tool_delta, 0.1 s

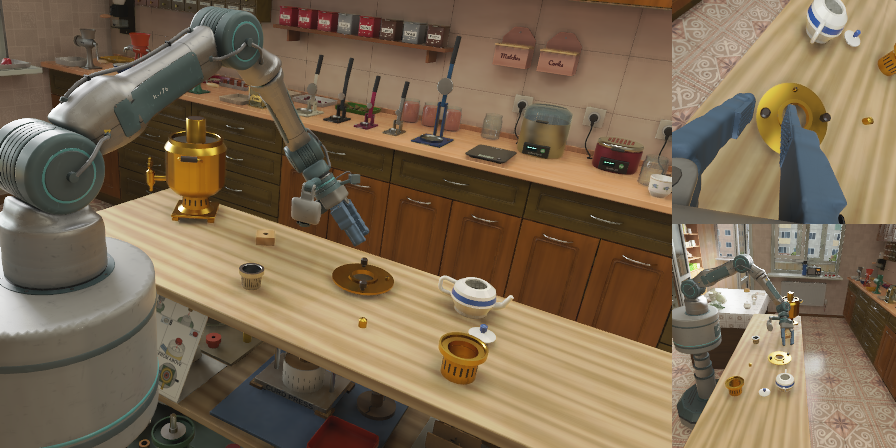R 109 566 1271, 61 76 -23, -27 -8 -96, 36. Base. Camera 660, 4 39 92, 100 -9 0

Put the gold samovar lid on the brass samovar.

R504492525501501500500
